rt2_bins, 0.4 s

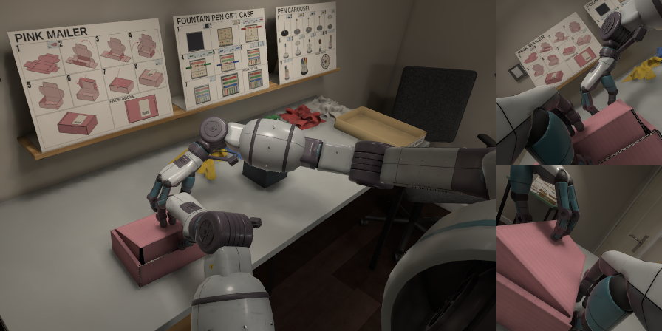R 836 -7 48, 2 25 -97, 8 96 25, 16, tips 21 40 153, 30 76 155, 6 76 154. L 699 72 106, 43 -3 -90, -90 8 -43, 43, tips 21 -25 153, 30 -87 155, 6 -89 154. Base. Camera 109 525 763, 55 -65 -52, -72 -69 10

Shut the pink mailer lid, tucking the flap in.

0 128 128 128 128 128 128 222 128 128 128 128 128 128 128 128 128 123 127 128 129 136 128 196 128 126 128 128 129 128 128 127 128 128 128 128
